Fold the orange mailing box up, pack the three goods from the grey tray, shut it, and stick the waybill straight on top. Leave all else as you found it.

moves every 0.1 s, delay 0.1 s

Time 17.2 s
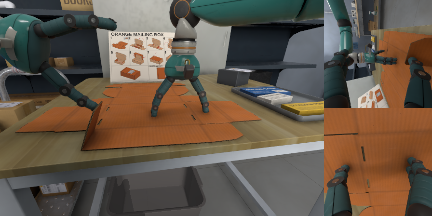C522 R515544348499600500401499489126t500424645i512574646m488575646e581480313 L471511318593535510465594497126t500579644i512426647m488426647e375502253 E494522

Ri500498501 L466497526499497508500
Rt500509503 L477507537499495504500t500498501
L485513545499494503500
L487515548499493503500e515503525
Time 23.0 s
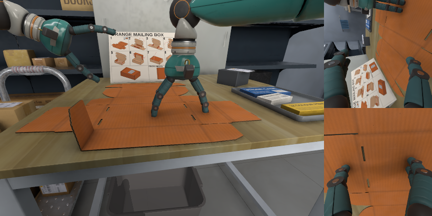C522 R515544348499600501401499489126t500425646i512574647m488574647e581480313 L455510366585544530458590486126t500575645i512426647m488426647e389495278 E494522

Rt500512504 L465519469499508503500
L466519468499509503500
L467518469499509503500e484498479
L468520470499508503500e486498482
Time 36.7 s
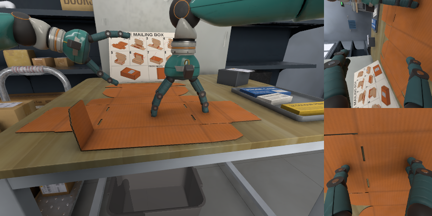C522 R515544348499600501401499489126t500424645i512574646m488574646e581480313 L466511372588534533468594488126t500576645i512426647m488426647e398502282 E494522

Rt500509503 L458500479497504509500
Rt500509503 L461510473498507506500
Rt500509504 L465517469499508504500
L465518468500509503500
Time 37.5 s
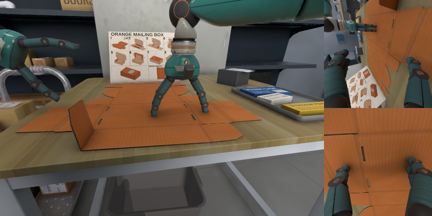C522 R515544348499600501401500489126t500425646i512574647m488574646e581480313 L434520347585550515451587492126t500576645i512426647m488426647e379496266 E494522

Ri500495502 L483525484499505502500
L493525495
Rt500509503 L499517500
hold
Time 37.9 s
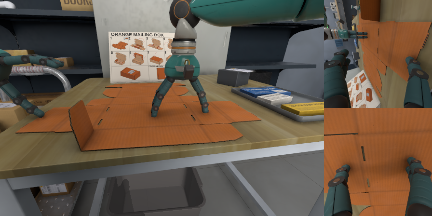C522 R515544348499600501401499489126t500425646i512574647m488574646e581480313 L428529341585552510449586495126t500572647i512426647m488426647e377499261 E494522

Rt500508503
L502506501499500499500t500505498
Ri500495501m500497502 Lt500506498
L502505501t500507498
Ri500495501 L502503502t500508497
L502491506499499499500t500509496
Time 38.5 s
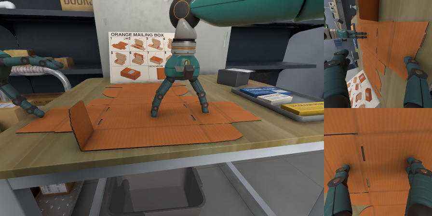C522 R515544348499600501401499489126t500425646i512574646m488574647e581480313 L428529341585552510448585495126t500571647i512426647m488426647e377499261 E494522

Rt500508503m500497501 L504479513499497499500t500509496
L514481526500494499500t500503498
Ri500495502 L525493538500491499500t500498501e515499522
L532500544500490499500t500496502e520501527
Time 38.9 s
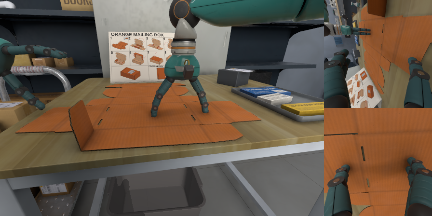C522 R515544348499600501401499489126t500425646i512574646m488574647e581480313 L430523346584552513449585492126t500579644i512426647m488426647e379497265 E494522

L532501545500490500500
L530504542500490500500
L527507538500490500500
L517515524
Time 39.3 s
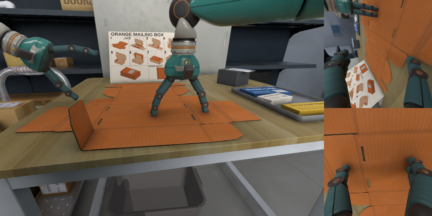C522 R515544348499600501401499489126t500425646i512574646m488574647e581480313 L444523364582551525451586485126t500576645i512426647m488426647e389497276 E494522

Ri500495503 L506521510
L500517503501499500500
Rm500496501
Rt500507503 L500506501
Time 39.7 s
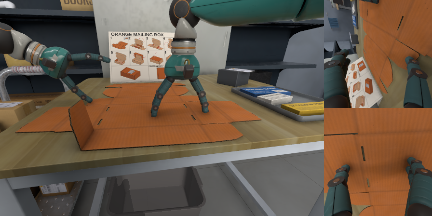C522 R515544348499600501401499489126t500425646i512574647m488574647e581480313 L448528371580551530452586482126t500573647i512426647m488426647e394500280 E494522

hold
Lt500504498
Rm500497501
L499505501t500505497
R501513499i500495501 L494503501t500506497
L488501501t500507497
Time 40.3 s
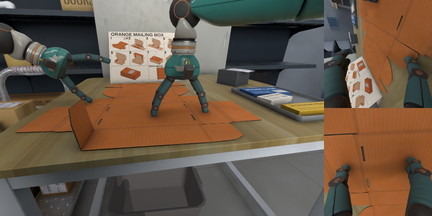C522 R515544348499600501401499489126t500425646i512574647m488574647e581480313 L448529371580552530451585482126t500572646i512426647m488426647e394500280 E494522

R501514499
L497501501t500506498
L507501502t500501500
Rm500498501 L513501502
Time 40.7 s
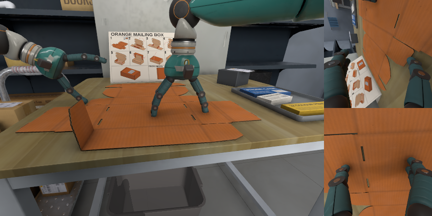C522 R515544348499600501401499489126t500424646i512574646m488574647e581480313 L445528371580551530452586482126t500577644i512426647m488426647e393500280 E494522

Rt500507502 L512501502t500499501
L510502501t500496502
Lt500494503
Lt500491504
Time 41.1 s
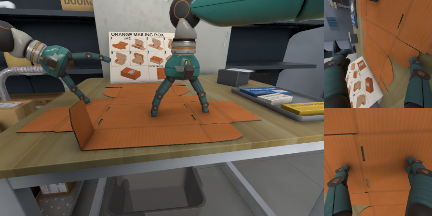C522 R515544348499600501401499489126t500424645i512574646m488574647e581480313 L448528371579553531450585483126t500582642i512426647m488426647e394499280 E494522

Ri500496502 Lt500490505
Rt500508503 Lt500488505
Lt500487505
L506503501t500486505
Rt500508504 Lt500486505
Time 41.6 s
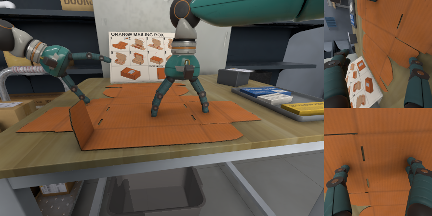C522 R515544348499600501401499489126t500424645i512574647m488574647e581480313 L448528371579554530449584483126t500581643i512426647m488426647e394499280 E494522

Rt500509504 L508501501t500485505
Lt500485506
L509499501t500484506
L509498501t500483506
Rm500498501 L508497501t500481507
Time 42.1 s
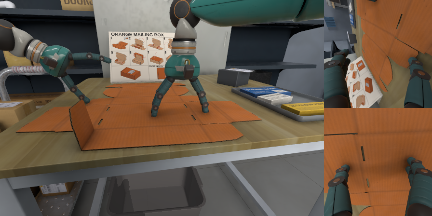C522 R515544348499600501401499489126t500424645i512574647m488574647e581480313 L448528371578554530449584482126t500580643i512426647m488426647e394499280 E494522

L508496501t500480507
L508494501t500479507
L508493501e500498500
L509495501t500479507
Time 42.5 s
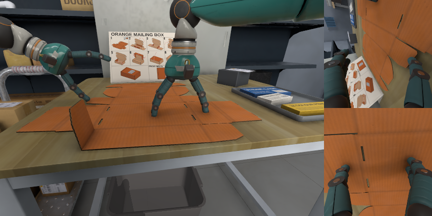C522 R515544348499600501401499490126t500424645i512574647m488574647e581480313 L448526371578554530449584483126t500578644i512426647m488426647e394498280 E494522

Lt500479507
Ri500496502m500499501
Lt500480506
Lt500480506
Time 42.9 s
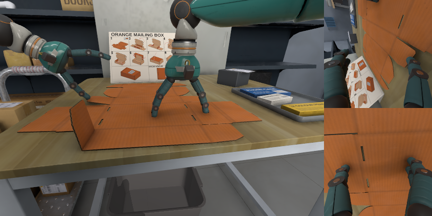C522 R515544348499600501401499490126t500424645i512574647m488574647e581480313 L448526371578555530448584483126t500576645i512426647m488426647e393497281 E494522

hold
Rm500499500 L510499500
L512493501
L515487501
L520483501
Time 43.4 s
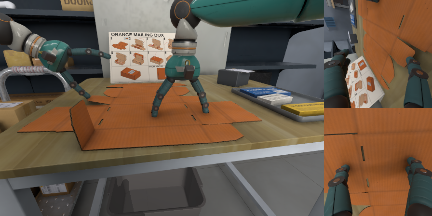C522 R515544348499600501401499490126t500424645i512574647m488574647e581480313 L448524371578555530448584483126t500575646i512426647m488426647e393496281 E494522

L524483502
L528486502t500481505
L530492503t500483504
L531498504t500491502
